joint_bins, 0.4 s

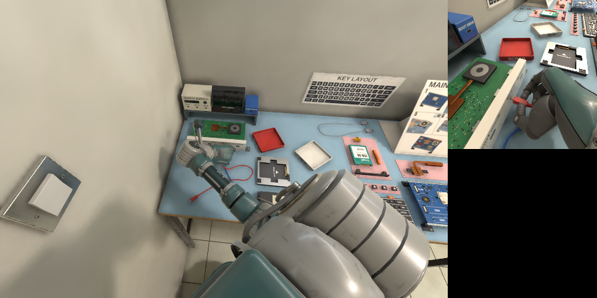R joints 8 9 -3 86 -40 -100 143, 458 -372 25, 40 -40 -82, -71 -70 0, 1, tips 18 35 106, 18 56 109, 6 45 63, -10 43 56, -22 42 51. Torso joints 809. Base. Head -42 55. Camera 105 -51 719, 42 -38 -82, -67 -74 0

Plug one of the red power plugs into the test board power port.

134 127 130 121 127 126 130 0 128 128 128 128 128 128 128 128 128 128 128 128 128 128 128 128 128 128 128 128 128
